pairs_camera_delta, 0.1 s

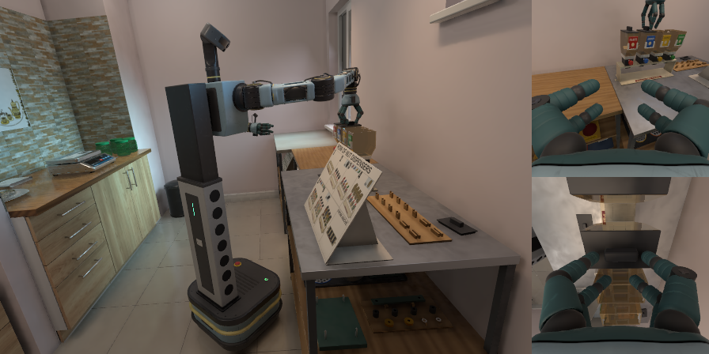R 427 -281 1406, 9 95 29, 100 -9 -2, 54, tips 19 -35 131, 19 35 132, -19 21 129, -19 -21 129. L 39 -287 1701, 95 15 -27, -30 31 -90, 48, tips 19 32 115, 19 -32 115, -19 -32 115, -19 32 115. Base. Camera 494, -9 -95 -30

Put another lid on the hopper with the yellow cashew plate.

R: position x=+0 y=+0 z=+0 grip=-1 thumb thumb_x=+0 thumb_y=+1 thumb_z=+0 index index_x=+0 index_y=-1 index_z=-1 middle middle_x=+0 middle_y=+12 middle_z=+2 ring ring_x=+0 ring_y=-12 ring_z=+2 | L: position x=+0 y=+0 z=+0 grip=-1 thumb thumb_x=+0 thumb_y=+1 thumb_z=+1 index index_x=+0 index_y=+0 index_z=-1 middle middle_x=+0 middle_y=+0 middle_z=+0 ring ring_x=+0 ring_y=+0 ring_z=+0 | base forward=+0 left=+0 turn_left=+0.0
